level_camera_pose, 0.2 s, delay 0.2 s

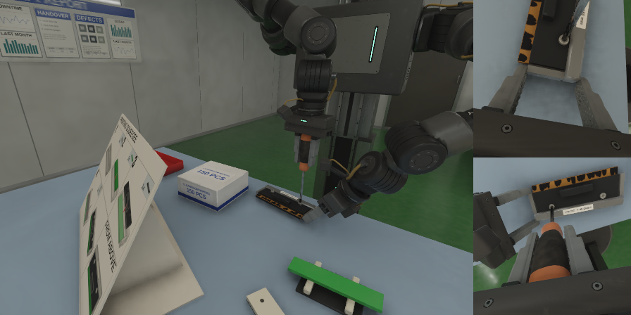R 180 233 586, 0 100 0, -70 0 71, 29. L 212 374 549, -42 79 45, 73 0 68, 58. Base. Camera 392, 0 36 93, 100 0 0
R545558397500600500430500571029 L553594387458579545573500568058 B500500500

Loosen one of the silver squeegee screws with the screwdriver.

R545559396500600500402500480000 L553594387458579545573500568048
